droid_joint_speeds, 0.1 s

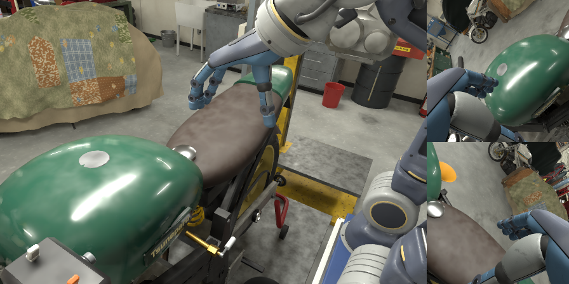R joints 3 -10 -6 83 5 70 -9, 571 -171 1540, 0 0 -100, 100 0 0, 81, tips 13 -10 103, 18 89 104, 3 90 105, -11 90 102. L joints -6 -22 -23 86 2 79 -17, 465 241 1562, 0 -1 -100, -100 0 0, 81, tips 13 10 103, 18 -89 104, 3 -89 105, -11 -90 102. Torso joints 699. Camera 299 583 1755, 42 -72 -55, -85 -53 5

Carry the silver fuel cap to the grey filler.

[0.00, 0.00, 0.00, 0.00, 0.00, 0.00, 0.00, 0.00, 0.000, 0.000, 0.000, 0.000, 0.000, 0.000, 0.000, 0.000, 0.000, 0.000, 0.000, 0.000, 0.00, 0.20, 0.39, 0.19, -0.05, -0.39, 0.38, 0.00, 0.000, 0.000, 0.000, 0.000, 0.000, 0.000, 0.000, 0.000, 0.000, 0.000, 0.000, 0.000, 0.000]
